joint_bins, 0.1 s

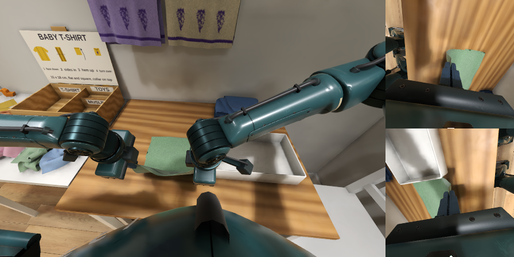R joints 102 13 -107 124 75 -78 24, 335 -5 899, 29 0 -96, -96 0 -29, 2. L joints 95 64 -105 144 65 -79 -6, 333 209 901, 30 0 -95, 95 0 30, 2. Torso joints 361. Base. Head 5 45. Camera 110 7 1291, 70 6 -71, 9 -100 0

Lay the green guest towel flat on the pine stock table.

122 126 124 127 124 130 130 0 121 127 124 127 121 131 130 0 128 128 128 128 128 128
